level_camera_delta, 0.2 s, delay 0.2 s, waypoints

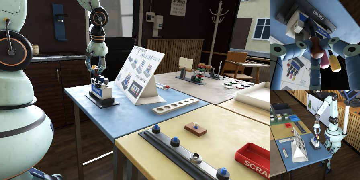R -174 199 834, -10 96 26, -72 -25 65, 15, tips 0 -14 145, 14 9 146, -13 9 146. Base. Camera 378, 1 33 94, 100 -4 0

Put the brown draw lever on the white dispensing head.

R503501505501499500517t500529479i461477463m539480465 B499500500
